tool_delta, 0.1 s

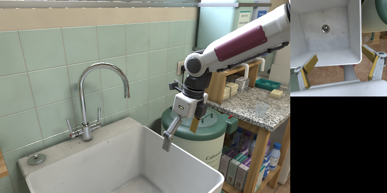R 119 420 598, -13 99 9, 70 3 71, 144. Camera 877, 0 40 92, 100 0 0

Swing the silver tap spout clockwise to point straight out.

R567511461503517490500
